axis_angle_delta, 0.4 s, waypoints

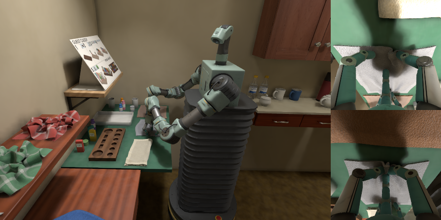R 431 -229 814, 0 12 -99, -87 49 6, 5, tips 0 -11 143, 8 6 143, -9 5 143. L 418 -48 818, 1 -11 -99, 86 50 -5, 54, tips 0 35 146, 31 -18 146, -30 -17 147. Base. Camera 350 1054 1511, -2 -90 -43, -100 0 4

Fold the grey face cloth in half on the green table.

right position: -0.1 -0.2 -0.3; rotation: -0.80 0.55 -0.24 0.3; gripper: 0.4; thumb: 0.0 1.5 -0.9; index: -2.0 -1.3 -1.6; middle: 2.0 -1.2 -1.5
left position: 0.1 0.0 -0.4; rotation: -0.83 -0.28 0.48 0.3; gripper: 2.1; thumb: 0.0 -1.4 -0.3; index: -1.6 0.8 -0.4; middle: 1.6 0.9 -0.5
base: 0.0 0.0 0.0
